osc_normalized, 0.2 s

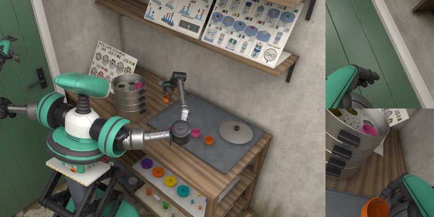R 542 -228 1004, -2 -2 -100, 57 82 -2, 27, tips 15 18 124, 15 74 125, 6 45 63, -10 42 56, -22 41 51. L 149 471 1309, 72 30 -62, -45 -48 -75, 96, tips 15 12 123, 21 -106 124, 4 -106 125, -13 -107 122, -28 -104 102. Base. Camera -699 -896 2052, 68 38 -63, 49 -87 0

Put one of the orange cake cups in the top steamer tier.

[-0.009, 0.213, 0.185, -0.008, -0.016, -0.175, 0.76, 0.000, 0.000, 0.000, 0.000, 0.000, 0.000, 0.000, 0.000, 0.000, 0.000, 0.000, 0.000, 0.000, 0.000, 0.000, 0.000, 0.000, 0.000, 0.000, 0.000, 0.000, -1.00, 0.000, 0.000, 0.000, 0.000, 0.000, 0.000, 0.000, 0.000, 0.000, 0.000, 0.000, 0.000, 0.000, 0.000, 0.000, 0.000, 0.000, 0.000]
